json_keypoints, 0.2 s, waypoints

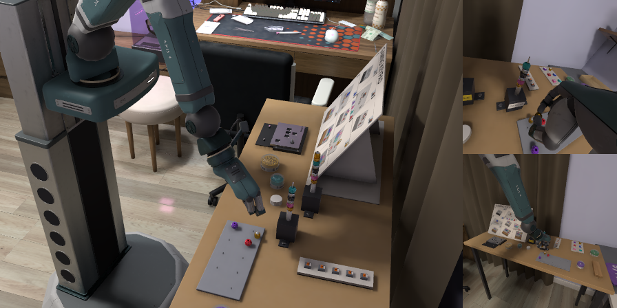R 578 -151 74, 18 21 -96, 77 -64 0, 2, tips 18 33 107, 19 58 109, 6 44 63. Camera 866 -936 828, -33 74 -58, 91 41 1
{"arm": {"points": [556.9, -176.8, 189.4, 569.2, -144.0, 74.1, 586.6, -158.2, 74.1], "thumb": [18.1, 33.3, 106.6], "index": [18.7, 57.6, 108.6], "middle": [6.4, 43.9, 63.3]}}

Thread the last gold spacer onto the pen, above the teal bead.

{"arm": {"points": [601.7, -155.7, 259.4, 615.8, -124.1, 144.1, 631.3, -137.3, 144.1], "thumb": [18.1, 37.1, 104.3], "index": [19.4, 53.6, 106.5], "middle": [6.4, 43.9, 63.1]}}
